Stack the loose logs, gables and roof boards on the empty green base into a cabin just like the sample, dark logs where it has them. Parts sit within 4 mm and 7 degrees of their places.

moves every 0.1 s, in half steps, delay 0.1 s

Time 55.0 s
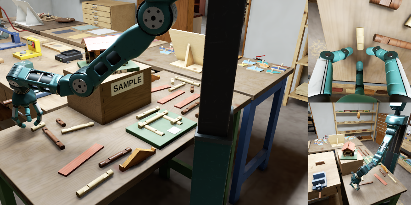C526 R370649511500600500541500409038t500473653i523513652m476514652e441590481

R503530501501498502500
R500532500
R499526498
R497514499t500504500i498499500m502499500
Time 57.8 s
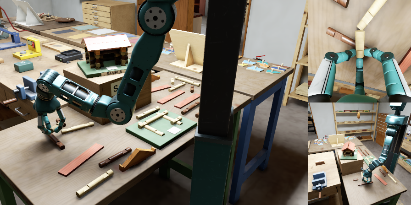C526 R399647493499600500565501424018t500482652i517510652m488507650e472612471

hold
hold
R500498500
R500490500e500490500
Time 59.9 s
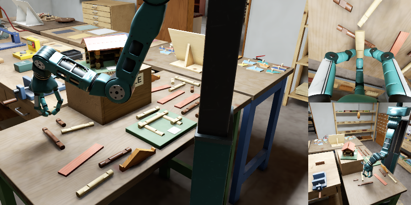C526 R399627493500600500565500424018t500482652i517510652m488507650e472592471

B470501478
B460501469
B450502464
B443502459
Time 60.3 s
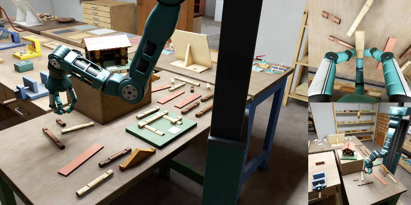C526 R415627498500600500559500419018t500482652i517510652m488507650e484592470

B438502455
R500498500 B436503452
B435503452
B436503454
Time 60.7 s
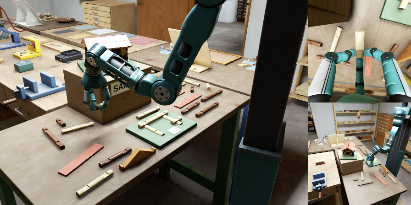C526 R452627504500600500546500411018t500482652i517510652m488507650e518592466

B441502458
R499500498 B447502462
B456502468
B466501475
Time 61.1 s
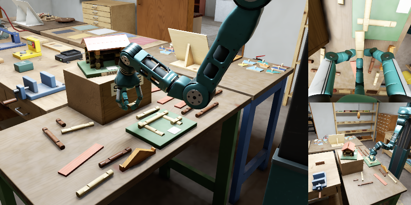C526 R478626505500600500536500407018t500482652i517510652m488507650e536592460

R493504501 B477501485
B489501492
hold
hold
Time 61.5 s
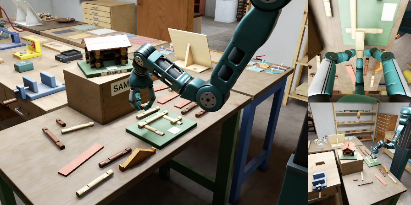C526 R488626504500600500532500405018t500482652i517510652m488507650e547592456

R506502497 B500500500
R520500489
R537500478500502500500
R549510473500504500500
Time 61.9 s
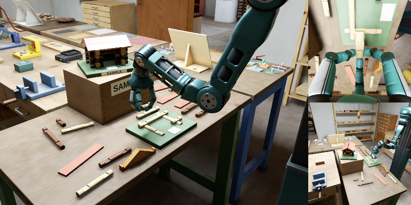C526 R489627503500600500532500405018t500482652i517510652m488507650e548592455

R543544476
R532574481499502499500
R517580489
R507570496
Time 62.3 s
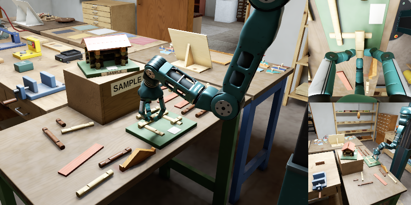C526 R498638498501600500530499405018t500482652i517510652m488507650e558595450

R504552499
R501532499
R501514499
hold
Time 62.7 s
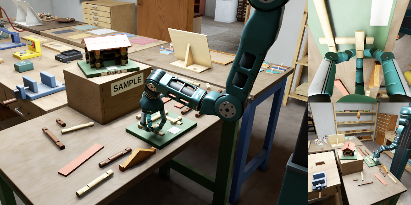C526 R499648497501600500530499405018t500482652i517510652m488507650e561596448

hold
R501504499501500499500
R503510497504500499500
R503510497504500499500
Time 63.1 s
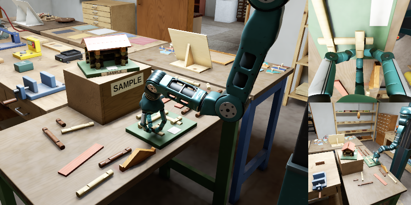C526 R499648497501600500530500405018t500482652i517510652m488507650e561596448

R504508499503500497500
R503508500
R500510500
hold
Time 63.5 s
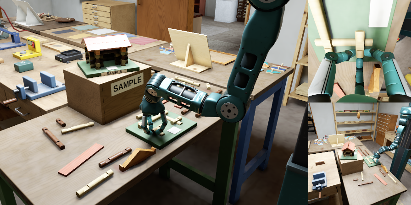C526 R500650497502600502530501405018t500482652i517510652m488507650e562596447

R500504500
R499502499
R500502497
R499500499
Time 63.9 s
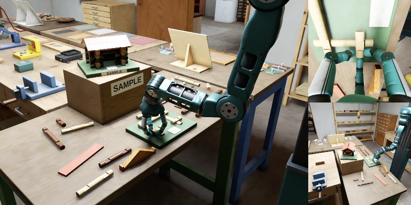C526 R499651497502600502530502405018t500482652i517510652m488507650e562596447

R499500501
R498500504
R501500504
R503500503
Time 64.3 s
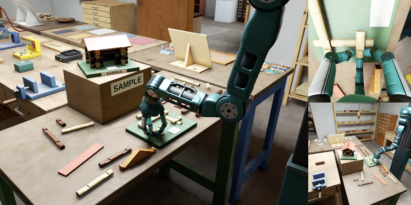C526 R499651497502600502530501405018t500482652i517510652m488507650e561596448

R503502500
R501504499i496497498m499500500
R499506499i496497498
Ri495497498
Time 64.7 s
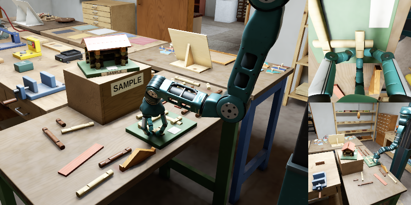C526 R500652497502600502530501405018t500482652i517510652m488507650e562596447

Ri495496498
hold
Ri495496498
Rt500503499i496497498
